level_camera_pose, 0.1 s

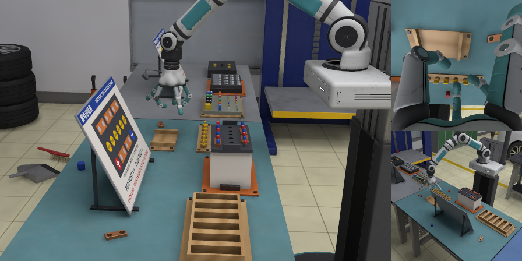R -85 563 1802, -1 100 0, 80 1 60, 46, tips 0 -31 132, 112 -36 130, 18 25 133, -18 25 133, -112 -36 129. Base. Camera 684, 0 34 94, 100 -1 0
R479641700499600500580501560046t500500500i500500500m500500500r500500500l500500500 B500500500

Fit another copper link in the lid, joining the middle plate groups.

R474649710499600500593501536047i501499498l501500500
